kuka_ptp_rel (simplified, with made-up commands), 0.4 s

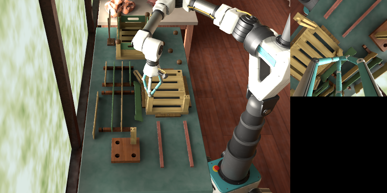R joints 105 63 -116 107 -88 76 -134, 456 -279 140, 1 0 -100, 100 -7 1, 0, tips 0 -4 198, 5 4 200, -5 4 200. Torso joints 414. Base. Camera 949 829 1328, -27 -65 -71, -93 36 2

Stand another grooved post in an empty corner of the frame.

PTP_REL {A1 -1.25, A2 -0.59, A3 -0.13, A4 -1.19, A5 -0.39, A6 -1.11, A7 -0.46}
GRIP(41.7)
SET_thumb({thumb_x 0.0, thumb_y 13.0, thumb_z -7.0})
SET_index({index_x -16.9, index_y -9.3, index_z -11.0})
SET_middle({middle_x 17.0, middle_y -10.1, middle_z -11.2})
